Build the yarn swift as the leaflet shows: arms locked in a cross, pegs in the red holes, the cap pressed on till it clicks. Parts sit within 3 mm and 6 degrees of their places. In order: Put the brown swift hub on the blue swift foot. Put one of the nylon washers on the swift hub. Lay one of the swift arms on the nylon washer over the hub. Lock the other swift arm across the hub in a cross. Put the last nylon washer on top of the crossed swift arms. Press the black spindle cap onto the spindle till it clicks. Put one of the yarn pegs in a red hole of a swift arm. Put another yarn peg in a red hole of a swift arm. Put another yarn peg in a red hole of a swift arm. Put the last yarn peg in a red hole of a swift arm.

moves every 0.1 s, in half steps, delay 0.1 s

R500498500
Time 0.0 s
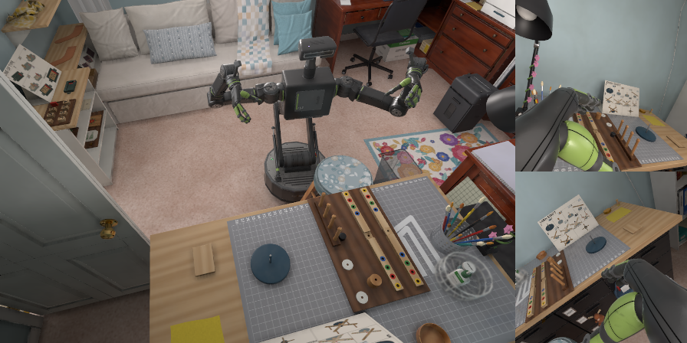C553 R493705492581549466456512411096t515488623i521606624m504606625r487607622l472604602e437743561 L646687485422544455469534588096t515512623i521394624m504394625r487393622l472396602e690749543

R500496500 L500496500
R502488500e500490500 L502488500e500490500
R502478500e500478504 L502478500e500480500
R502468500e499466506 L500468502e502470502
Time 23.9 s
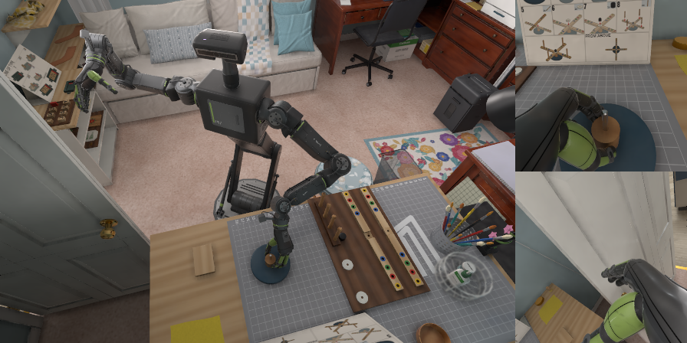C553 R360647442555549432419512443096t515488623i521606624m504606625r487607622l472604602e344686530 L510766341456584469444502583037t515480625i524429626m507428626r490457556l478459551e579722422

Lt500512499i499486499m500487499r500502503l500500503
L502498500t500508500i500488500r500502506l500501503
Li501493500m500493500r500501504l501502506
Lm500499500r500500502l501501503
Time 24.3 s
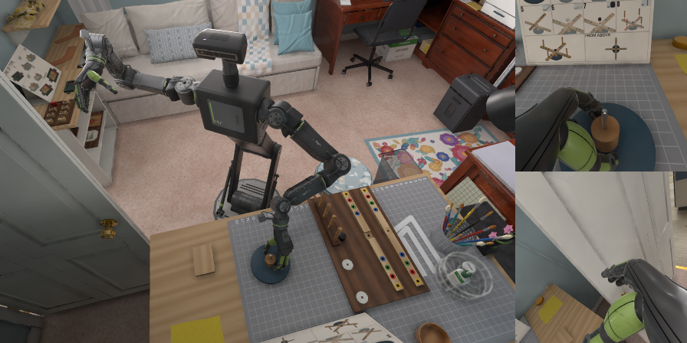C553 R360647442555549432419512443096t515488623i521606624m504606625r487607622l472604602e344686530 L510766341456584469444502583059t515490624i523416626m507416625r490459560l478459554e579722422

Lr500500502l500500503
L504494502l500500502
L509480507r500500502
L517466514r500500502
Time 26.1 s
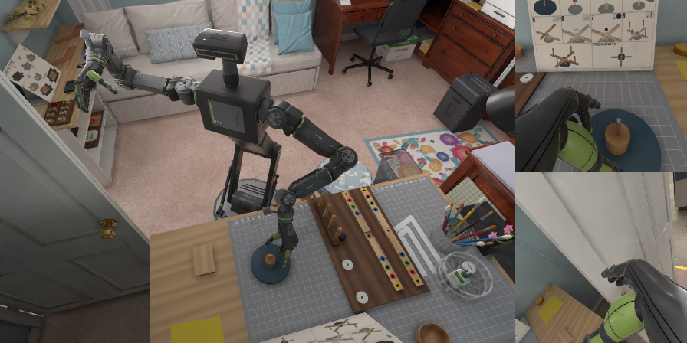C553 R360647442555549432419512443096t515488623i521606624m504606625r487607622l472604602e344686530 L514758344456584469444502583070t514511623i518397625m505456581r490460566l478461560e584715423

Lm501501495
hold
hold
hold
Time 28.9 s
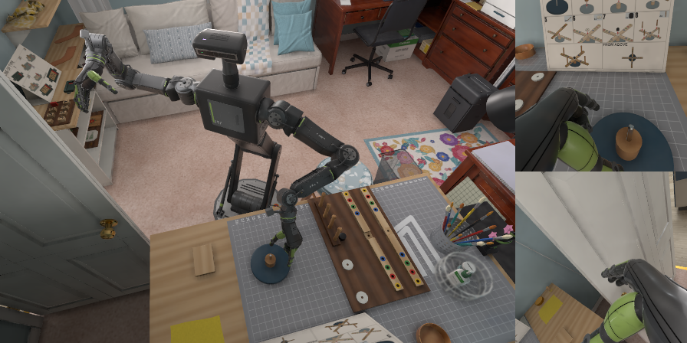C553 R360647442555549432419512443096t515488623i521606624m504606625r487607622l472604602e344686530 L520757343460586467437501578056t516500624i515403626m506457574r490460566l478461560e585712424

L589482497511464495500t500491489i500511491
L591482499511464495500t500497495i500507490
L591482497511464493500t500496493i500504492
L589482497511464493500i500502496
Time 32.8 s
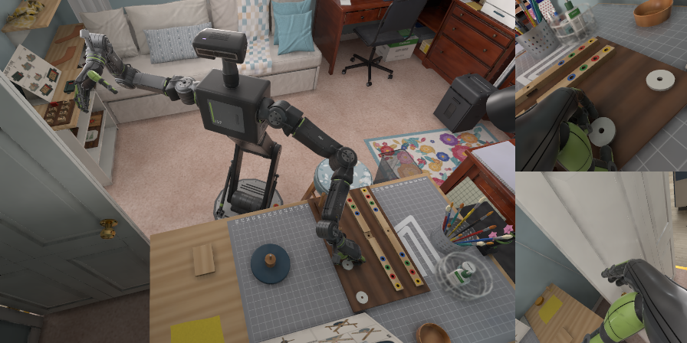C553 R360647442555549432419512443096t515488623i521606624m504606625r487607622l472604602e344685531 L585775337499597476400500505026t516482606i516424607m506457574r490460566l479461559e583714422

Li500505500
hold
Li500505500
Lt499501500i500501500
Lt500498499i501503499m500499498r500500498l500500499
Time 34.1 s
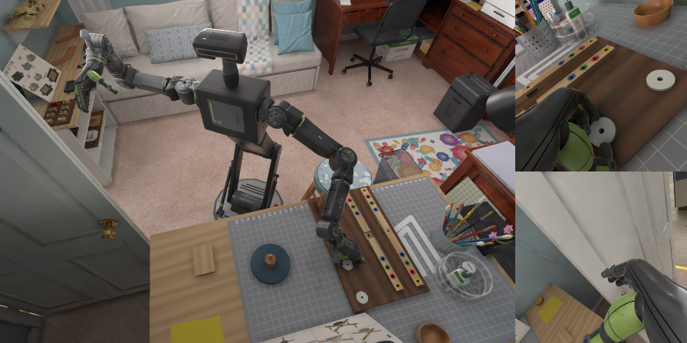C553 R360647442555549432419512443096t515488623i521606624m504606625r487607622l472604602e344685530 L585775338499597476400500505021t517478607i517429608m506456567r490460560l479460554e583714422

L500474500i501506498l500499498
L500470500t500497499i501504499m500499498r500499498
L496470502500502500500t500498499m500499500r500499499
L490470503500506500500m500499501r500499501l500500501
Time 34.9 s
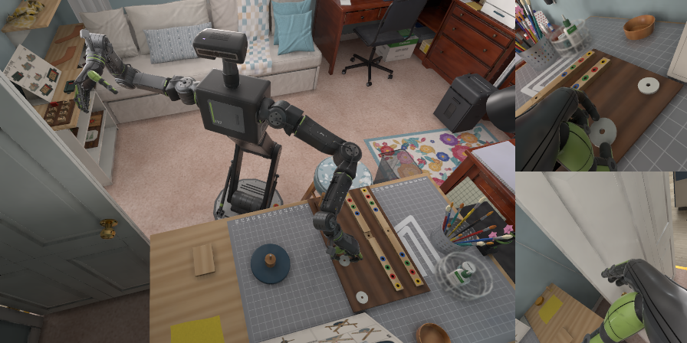C553 R360647442555549432419512443096t515488623i521606624m504606625r487607622l472604602e344685530 L576761339496597476402500519021t517479607i517430608m506456566r490458559l478459553e587707424

L414474511500532500500t500497499i500504499
L416484512500534500500t500496498
L414492511500536500500t500497499m500500499r500500499e498500496
L408496513500538500500t500498499
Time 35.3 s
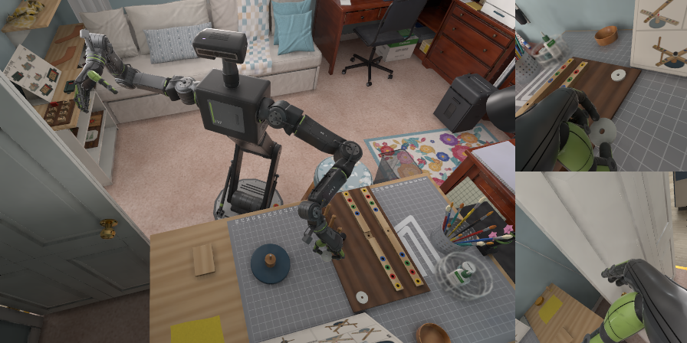C553 R360647442555549432419512443096t515488623i521606624m504606625r487607622l472604602e344685530 L560758341491597478408501539021t517478607i517429608m506456566r490458559l478459553e587707423

L406496513500538502500m501500500r499500500
L410496513500538502500m500500501
L421492510498536500500
L427488509498534500500r500500501l501500501
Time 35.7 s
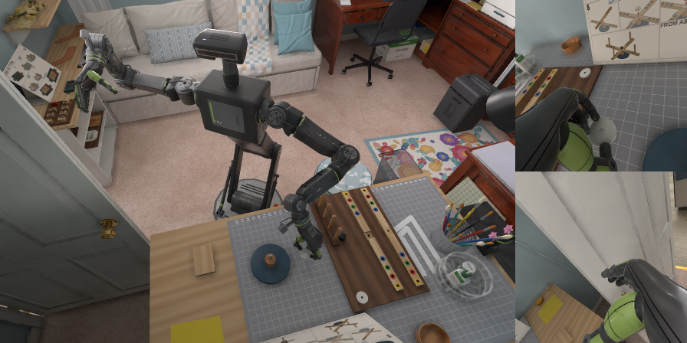C553 R360647442555549432419512443096t515488623i521606624m504606625r487607622l472604602e344686530 L541757343485597481423501563021t517478607i517429608m507456566r489458558l478459553e584710421

L425482510500530500500
L416476512500526502500
L425472510500522502500
L445472508500518500500
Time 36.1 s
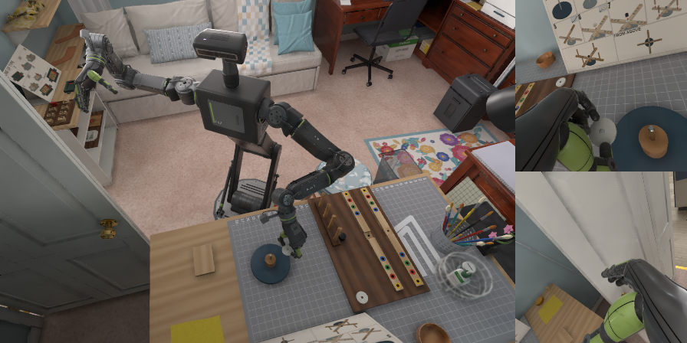C553 R360647442555549432419512443096t515488623i521606624m504606625r487607622l472604602e344686530 L523753345481597484438501578021t517478607i517429608m506456566r490458559l479459554e580715418

L469478507500512500500
hold
L500496502500502502500
hold
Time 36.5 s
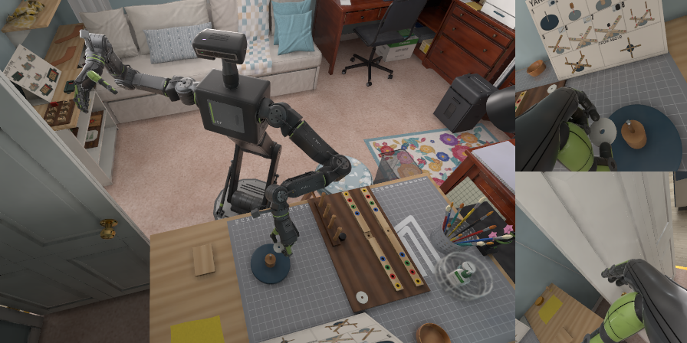C553 R360647442555549432419512443096t515488623i521606624m504606625r487607622l472604602e344686530 L517750346481597485444501583021t517478607i517429608m506456566r490458559l479459554e577717415

hold
hold
L483502488498500504500
L466504476495500508500
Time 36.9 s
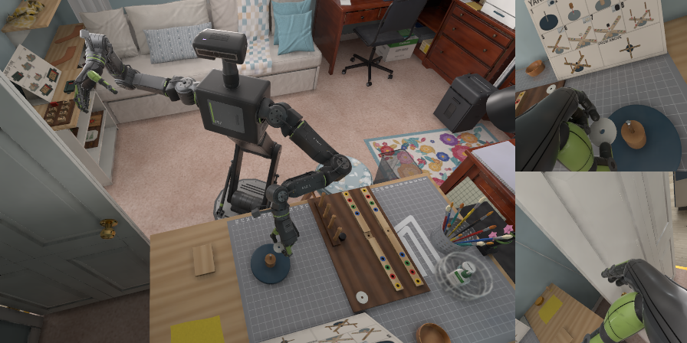C553 R360647442555549432419512443096t515488623i521606624m504606625r487607622l472604602e344686530 L517750346480597485444501583021t517478607i517429608m506456566r490458559l479459554e577717415

L460506476495500508500
L468506479495500506500
L483508488496500504500
L497510494
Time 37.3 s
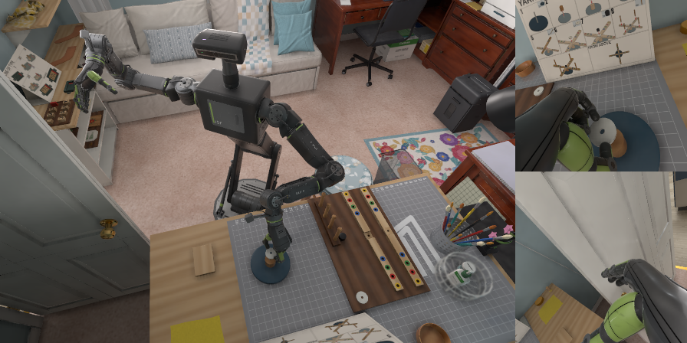C553 R360648442555549432419512443096t515488623i521606624m504606625r487607622l472604602e344686530 L509752340475595482444501583021t517478607i517429608m506456566r490458559l479459554e571722412

L502512500
L502510500
L502506500
hold
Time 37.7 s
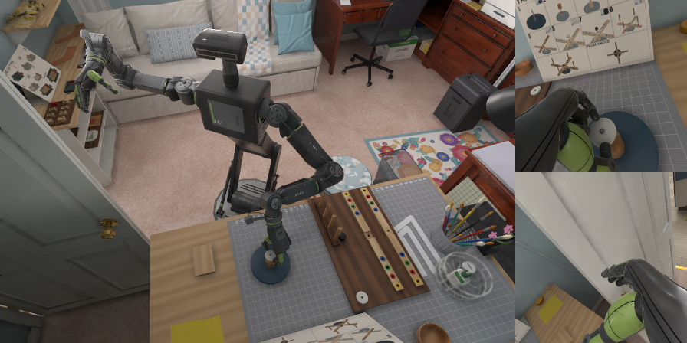C553 R360647442555549432419512443096t515488623i521606624m504606625r487607622l472604602e344686530 L509754340475595482444501583021t517478607i517429608m506456566r490458559l479459554e570723412

hold
hold
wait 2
L502512502
L502526502
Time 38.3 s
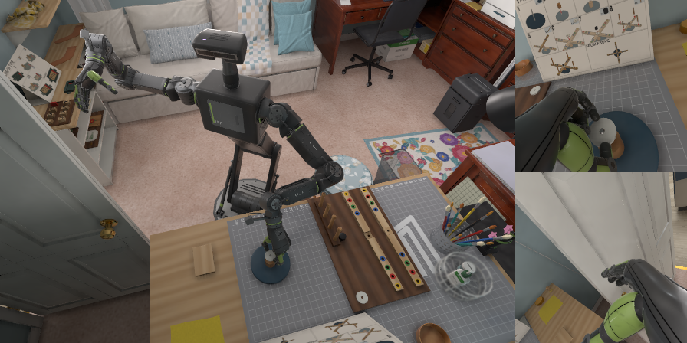C553 R360647442555549432419512443096t515488623i521606624m504606625r487607622l472604602e344686530 L509754340475595482444501583021t517478607i517429608m506456566r490458559l479459554e570723412

L502534502
L502534502500500502500e503504506
L502526504
L502514502
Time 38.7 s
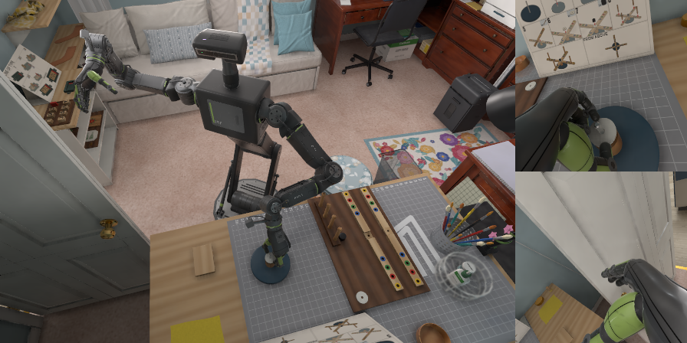C553 R360647442555549432419512443096t515488623i521606624m504606625r487607622l472604602e344686530 L509761340475595482444501583021t517478607i517429608m506456566r490458559l479459554e570725413

L502506502
Lt499498499
hold
Lt498497498i501505498m500500499r500500499l500500499
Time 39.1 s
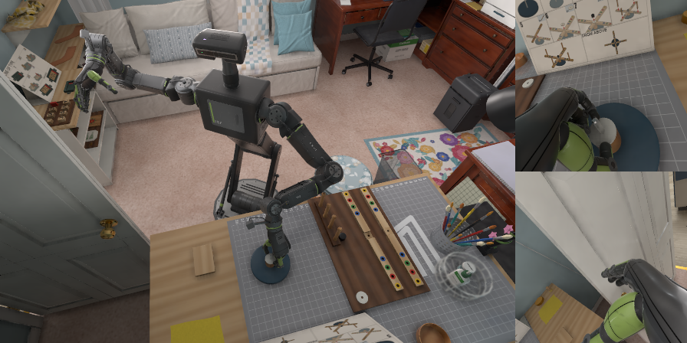C553 R360647442555549432419512443096t515488623i521606624m504606625r487607622l472604602e344686530 L509763340474595482444501583021t517478607i517429608m506456566r490458559l479459554e570725414

Lt498496499
Lt499498503i500502505m500501503
Lt501506512i498487514m499500523r500505510l502503504
Lt498519517i500472516m498477550r499497541l503505525
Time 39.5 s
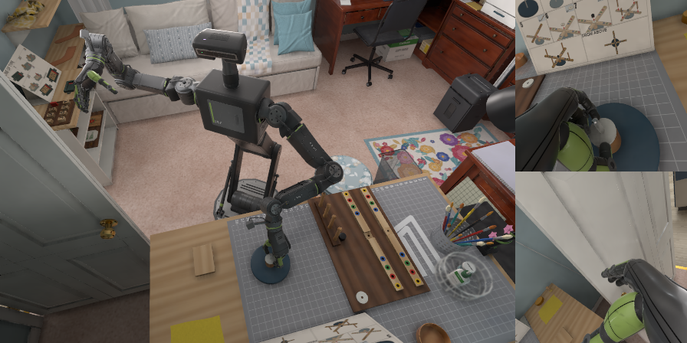C553 R360647442555549432419512443096t515488623i521606624m504606625r487607622l472604602e344686530 L509762340474595481444501583021t517479611i516428614m506458573r490460561l479460554e571725414

Lt496528513i502467510m498452552r497460562l500486549
Lt500526505i505480502m499437535r495437550l492449548
Li503495500m499447518r497440520l490438525
Lt501506499i503498500m499461511r502474501l494452500
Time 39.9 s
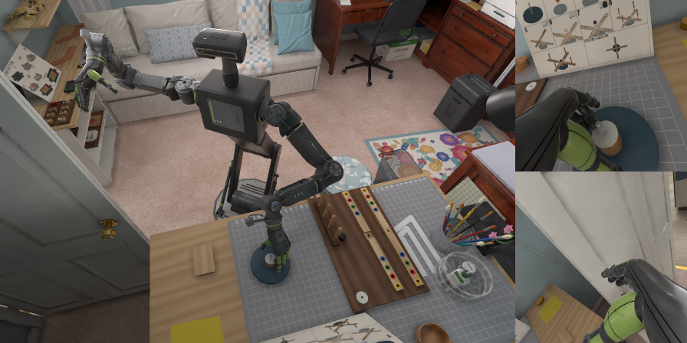C553 R360647443555548432419512443096t515488623i521606624m504606625r487607622l472604602e344686530 L509763341475595482444501583095t516509624i519395624m504403626r486406624l473419610e570725414

Lt499503499m500488499r502488498l499480494
Lm500498499r501494499l501492496
Ll500496497
L502492504m500501500l500497498
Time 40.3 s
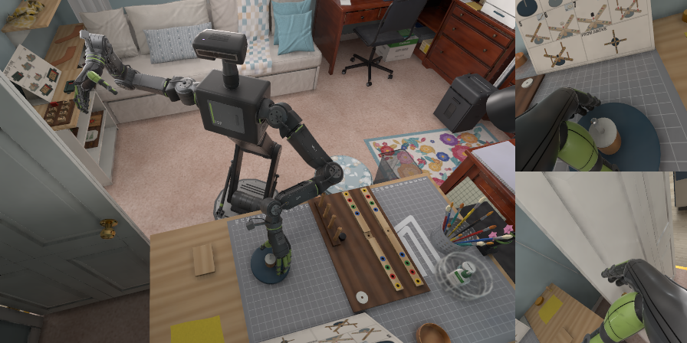C553 R360647441555549432419512443096t515488623i521606624m504606625r487607622l472604602e344686530 L509764340474595482444501583096t515512623i521394624m504393625r487394622l472398603e570726414

L506474501l500499500
L515454493500498500500t500490501i500505501m500507500r500506500l500503502
L542452482502486498500t500483501i500512501m500512500r500512500l500508505
L571462473505476494500t500484501i500514501m500512500r500512500
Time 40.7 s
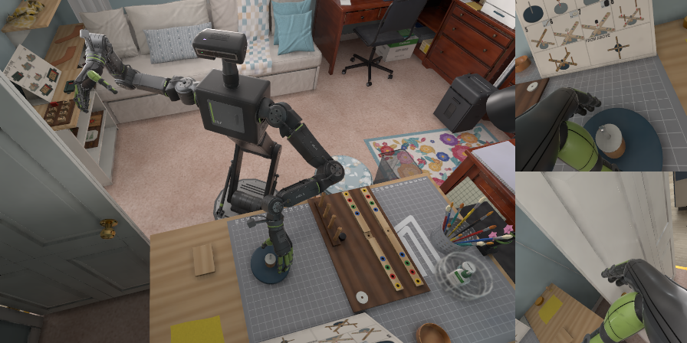C553 R360647442555549432419512443096t515488623i521606624m504606625r487607622l472604602e344686530 L512757339475595481443501582094t515507624i521398625m504397625r487397622l472398604e571724413

L595472476507472495500t500486500i500512500m500513500r500512500l500505503
L606478487507472495500t500486500i500512500m500512500r500512500l501507503
L602486500507470495500t500493500i500511500m500512500r500512500l501509503e534464518
L595492512506468497500t500494500i500511500m500512500r500512500l500512502
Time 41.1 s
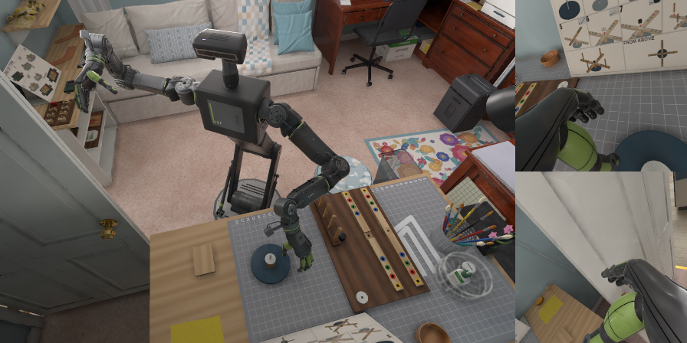C553 R360647442555549432419512443096t515488623i521606624m504606625r487607622l472604602e344686530 L535752335483597482425500566055t515486624i521417626m504416625r487415622l473409609e577716415

L594494522506464497500t500496500i500505500m500505500r500505500l500512500
L597496530508464497500t500497500i500504500m500504500r500504500l500504500
L603496535510466497500m500501500l500503500
L607498537510466497500t500492499i500506499m500503499
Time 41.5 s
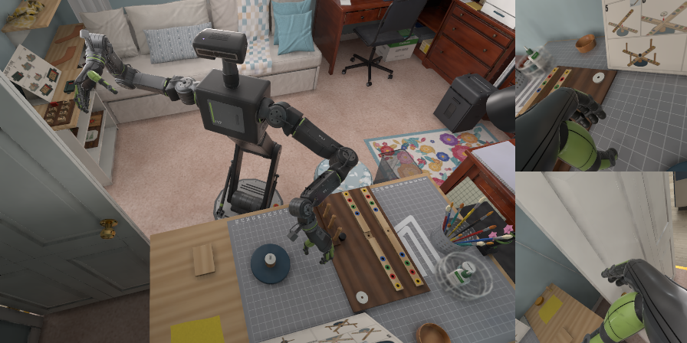C553 R360647442555549432419512443096t515488623i521606624m504606625r487607622l472604602e344686530 L553752339489598483412498547046t515483624i521423626m504422625r487422622l472419609e582711419

L607498539509466495500t500497500i500502500m500501500
L605498539509466495500t500501500i500499500
L603498539508466497500
L599498538508464497500
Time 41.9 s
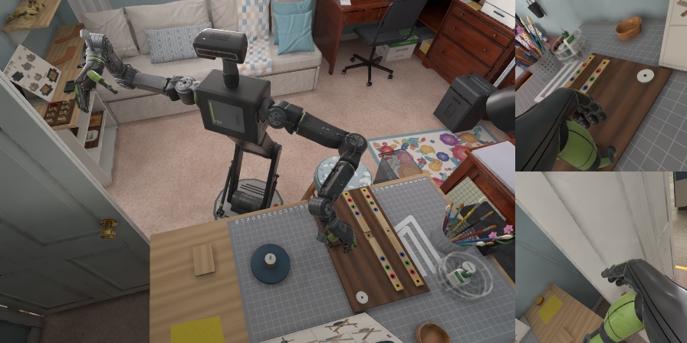C553 R360647442555549432419512443096t515488623i521606624m504606625r487607622l472604602e344686530 L576752348495599487403498523042t515481624i521425625m504423625r487423622l472421610e590699426

L586500539510464497500
L574504542510464497500
L573508552508468497500
L576514562508474499500e504432519
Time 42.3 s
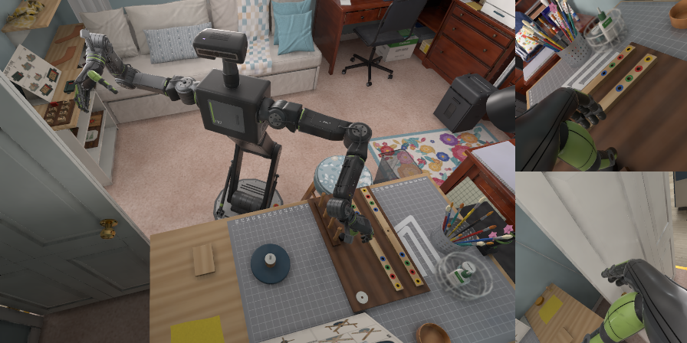C553 R360647442555549432419512443096t515488623i521606624m504606625r487607622l472604602e344686530 L596753358500600494400500494044t515482624i521424625m504423625r487423622l472421610e592684430

L573516572506476501500e502434520
L563518575506474501500
L544516565506478501500
L525512547506484501500
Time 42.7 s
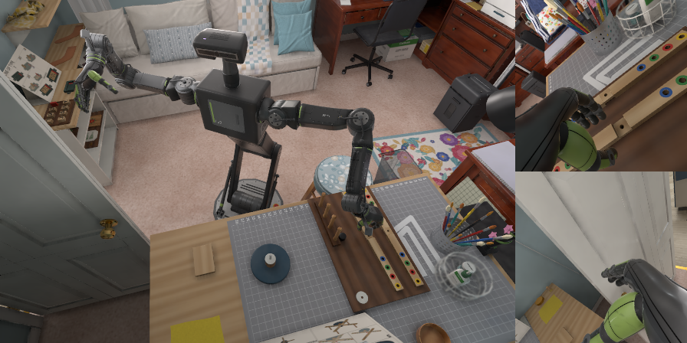C553 R360647442555549432419512443096t515488623i521606624m504606625r487607622l472604602e344686530 L609757372500600498403500478044t515482624i521424625m504423625r487423622l472421610e593674433

L512506523
L503502508
hold
hold
hold
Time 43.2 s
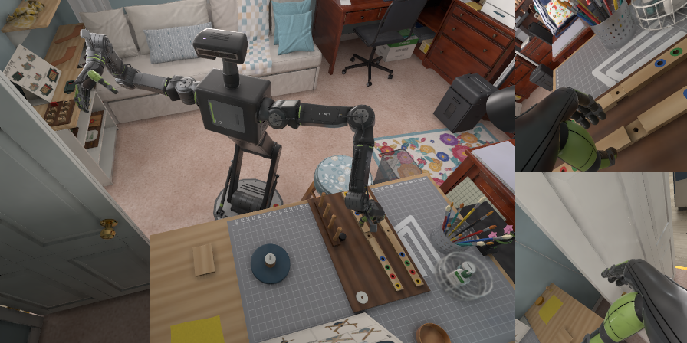C553 R360647442555549432419512443096t515488623i521606624m504606625r487607622l472604602e344686530 L611758376500600500404500473044t515482624i521424625m504423625r487423622l472421610e592671435

hold
hold
L498498500
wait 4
Le505512507
Le509524509
L498498500e509526509
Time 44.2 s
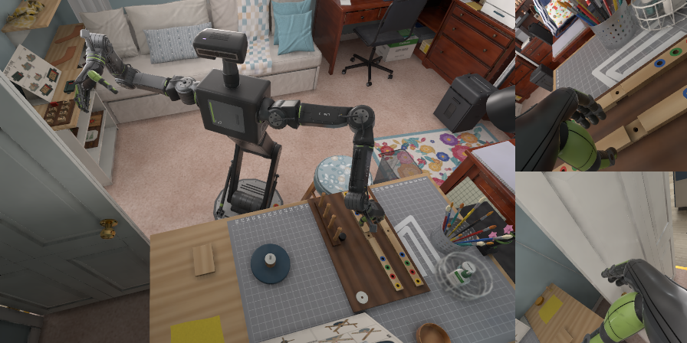C553 R360647442555549432419512443096t515488623i521606624m504606625r487607622l472604602e344686530 L611758376500600500404500473044t515482624i521424625m504423625r487423622l472421610e593673435

Le507520509
Le507522509
hold
Le505518507
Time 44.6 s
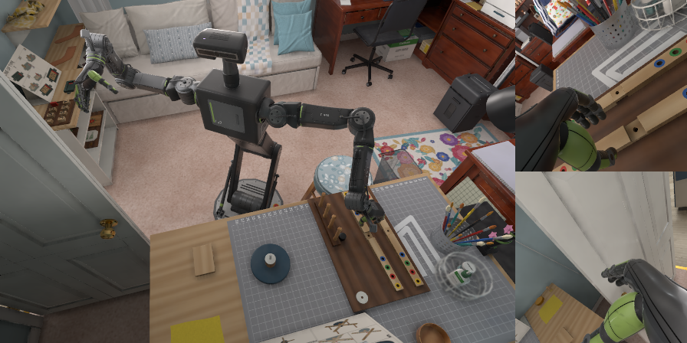C553 R360647442555549432419512443096t515488623i521606624m504606625r487607622l472604602e344686530 L611758376500600500404500473044t515482624i521424625m504423625r487423622l472421610e595677437

L500498500
L498496498e505520509
Le505520509
hold
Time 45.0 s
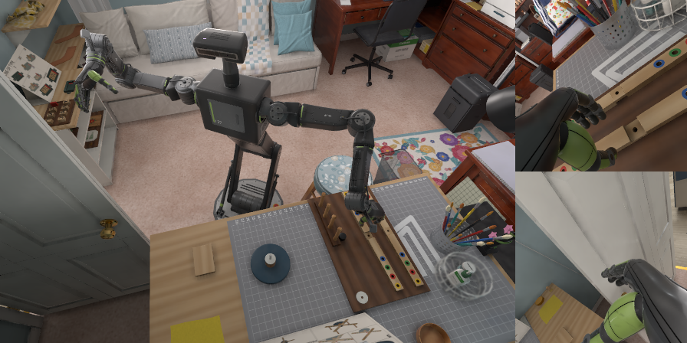C553 R360647442555549432419512443096t515488623i521606624m504606625r487607622l472604602e344686530 L611758376500600500404500473044t515482624i521424625m504423625r487423622l472421610e596681439

Le503510506
hold
hold
hold
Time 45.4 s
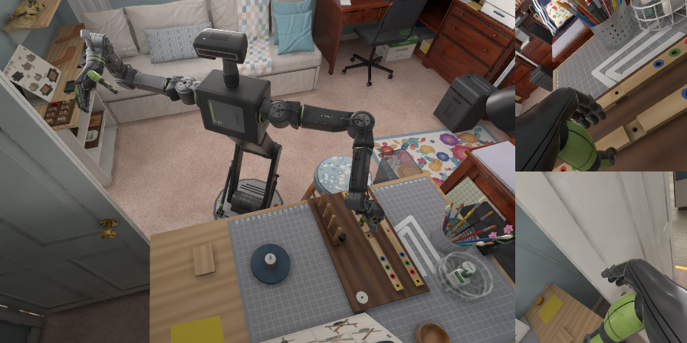C553 R360647442555549432419512443096t515488623i521606624m504606625r487607622l472604602e344686530 L611758376499600500404499473044t515482624i521424625m504423625r487423622l472421610e596684440

hold
L500518502500498498500
L498538504
L498544504
L498538502
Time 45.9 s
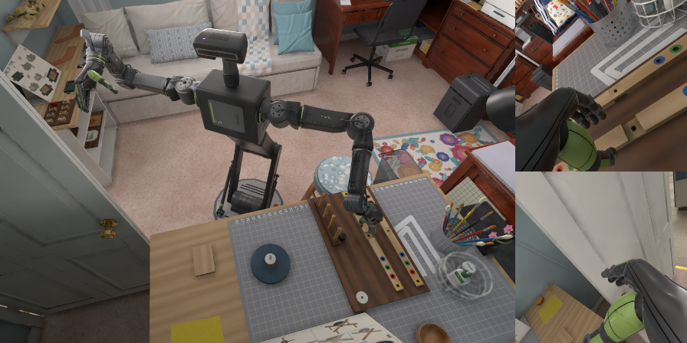C553 R360647442555549432419512443096t515488623i521606624m504606625r487607622l472604602e344686530 L611764376500600500404500472044t515482624i521424625m504423625r487423622l472421610e595685438

L500532502
L498528502498500500500
L500516502
hold
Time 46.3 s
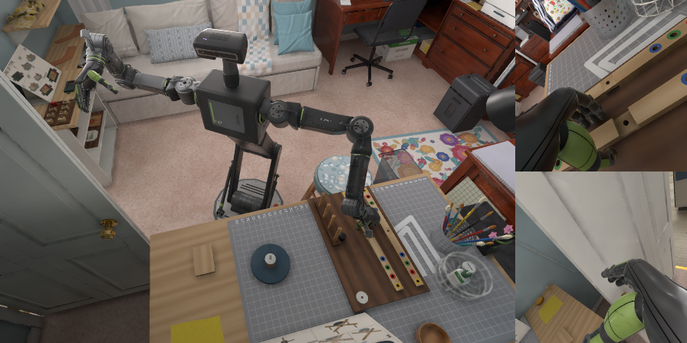C553 R360647442555549432419512443096t515488623i521606624m504606625r487607622l472604602e344686530 L610771377500600500404500472044t515482624i521424625m504423625r487423622l472421610e595686436

hold
Lt500496500i500505500m500505500r500505500l500504500
hold
Lt500496500i500505500m500505500r500505500
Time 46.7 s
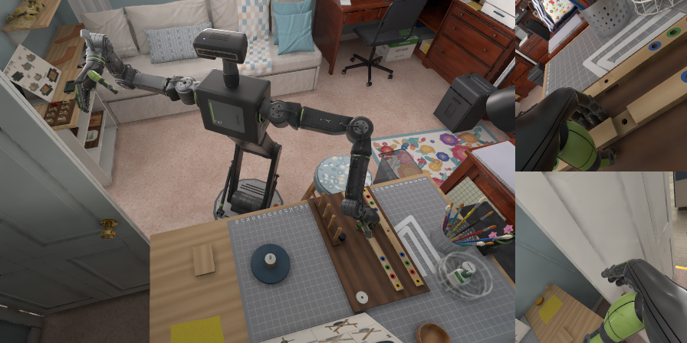C553 R360647442555549432419512443096t515488623i521606624m504606625r487607622l472604602e344686530 L611771377500600500404500472038t515480624i521428625m504427625r488427622l472424610e595686436

Lt500497500i500505500m500505500r500505500l500504500
Lt500497500i500505500m500505500r500505500l500504500
Lt500497500i500505500m500505500r500505500l500504500
Lt500497500i500505500m500505500r500505500l500505500
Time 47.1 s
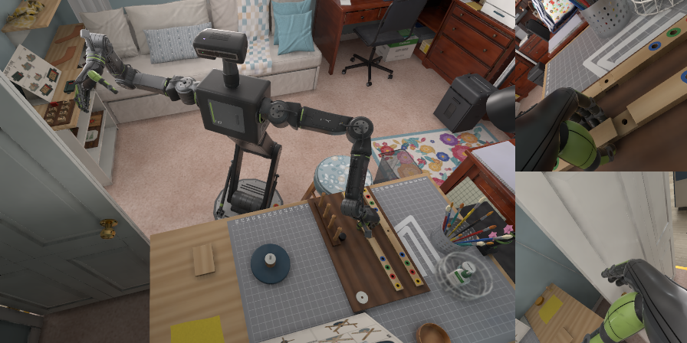C553 R360647442555549432419512443096t515488623i521606624m504606625r487607622l472604602e344686530 L611771377500600500404500472030t515477624i521432625m504432625r488432622l472428610e595686436

Lt500496500i500501500m500505500r500505500l500505500
Lt500494499i500503499m500501499r500505500l500507500
Lt501480495i500509497m500503498r500503499
Lt503469489i499516495m500506497r500505498
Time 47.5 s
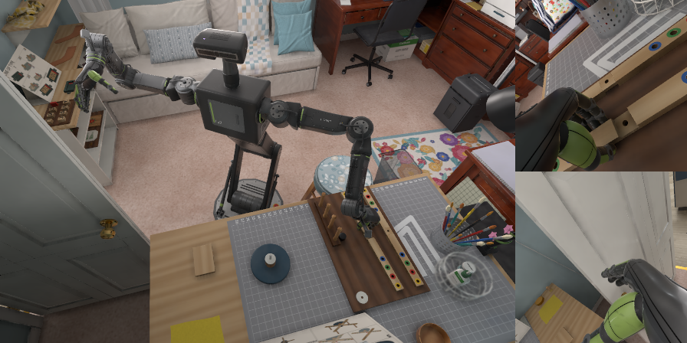C553 R360647442555549432419512443096t515488623i521606624m504606625r487607622l472604602e344686530 L611771377500600500404500472027t515476624i521435625m504434625r487435622l472435610e595686436

Lt503467487i499516494m500508497r501506498
Lt503467488i499518494m500510497r501506498l500502500
Li499519494
hold
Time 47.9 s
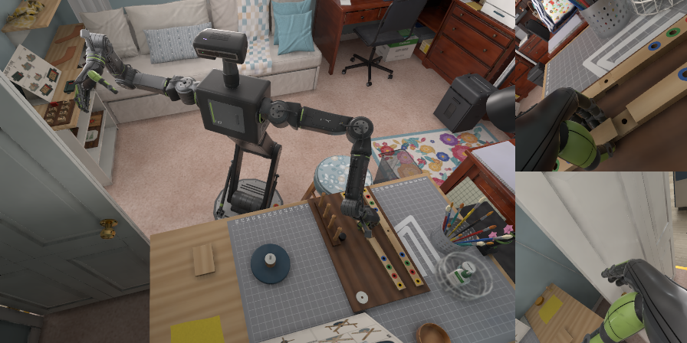C553 R360647442555549432419512443096t515488623i521606624m504606625r487607622l472604602e344686530 L611771377500600500404500472024t516474624i521435625m504435625r488435622l472438610e595686436

Lr500505498
hold
L498496502
L498480502
L498462500
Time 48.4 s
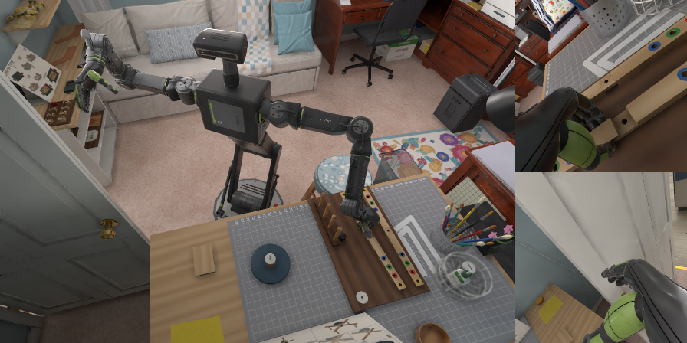C553 R360647442555549432419512443096t515488623i521606624m504606625r487607622l472604602e344686530 L610771377500600500404500472024t516474624i520435625m503435625r487436621l472439610e595686436

L494452497500504500500
L486450497500510500500
L477434490500518500500t500468488i500520493r501502500
L463418484500526500500
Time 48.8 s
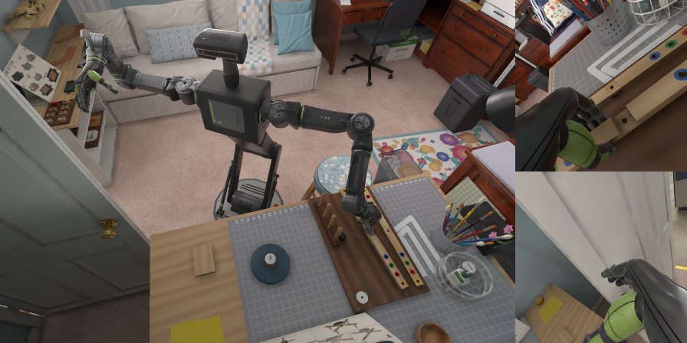C553 R361647442555549432419512443096t515488623i521606624m504606625r487607622l472604602e344686530 L609762376500600500403500475024t517474624i520434626m503435625r487437621l472439610e596684439

L454410481500532498500
L444412476500534500500t500468487r500504499
L433426471500532500500
L423444468498532500500
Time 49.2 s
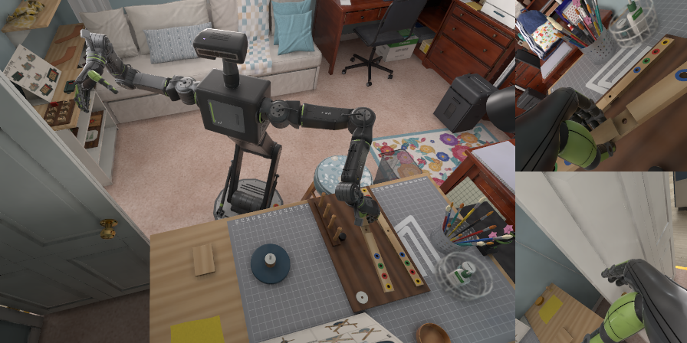C553 R360647442555549432419512443096t515488623i521606624m504606625r487607622l472604602e344686530 L600744372501600500400501497024t516474624i520434626m503435625r488436622l472439610e597681442

L419462466498534500500
L419476464500536500500
L414488461500536500500
L406494460500536502500t499468488
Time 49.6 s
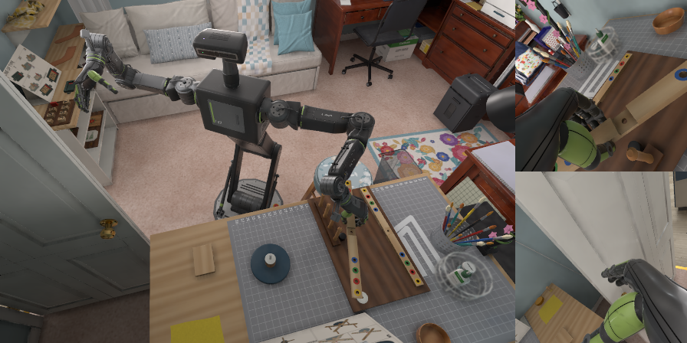C553 R360647442555549432419512443096t515488623i521606624m504606625r487607622l472604602e344686530 L581735363501600500403501526024t516473624i520434626m503435625r487436622l472439610e594685435

L400496458500534502500
L400498458498534500500
L402498460498534500500
L406498460500534500500
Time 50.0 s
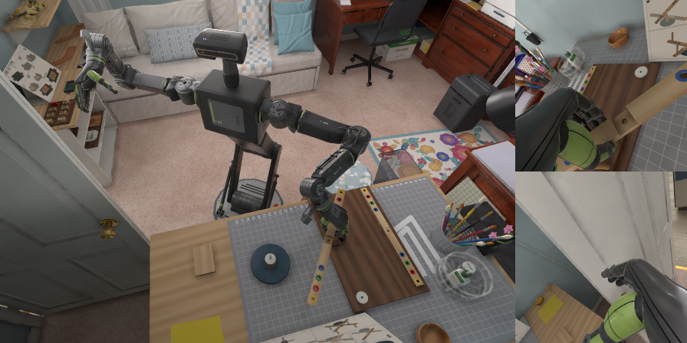C553 R360647442555549432419512443096t515488623i521606624m504606625r487607622l472604602e344686530 L560735354501600499413501550024t516474624i520434626m503435625r487436622l472439610e588693422

L417500465500536500500e470516457
L425506468498536502500
L425510468498532502500
L421518468500526502500
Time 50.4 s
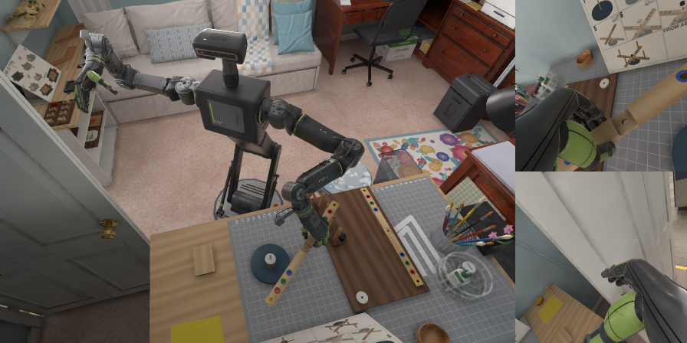C553 R360647442555549432419512443096t515488623i521606624m504606625r487607622l472604602e344686530 L544736347501600499427501569024t516474624i520435626m503435625r487436622l472439610e583695415

L419526468500524500500t499468487
L423532468498524500500
L440530476498520502500
L461522486498514502500
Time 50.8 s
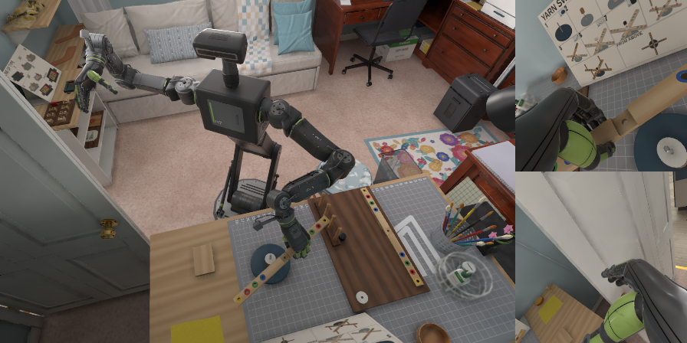C553 R360647442555549432419512443096t515488623i521606624m504606625r487607622l472604602e344686530 L527742339500600499442501581024t515474624i520435626m503435625r487436622l472439610e573701406

L483510494
hold
hold
L502498502500502500500
